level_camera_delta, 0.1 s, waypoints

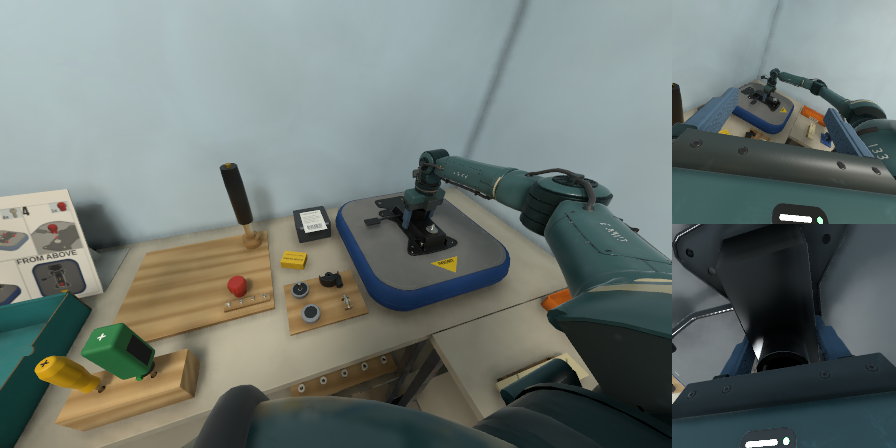R 262 457 572, 0 100 1, 96 0 29, 68. L -317 39 166, 82 7 57, 57 -15 -80, 110. Base. Head -21 39. Camera 569, 0 63 78, 100 0 0

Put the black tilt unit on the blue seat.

R500492498500500501491 L500499498500500500500 B500500500
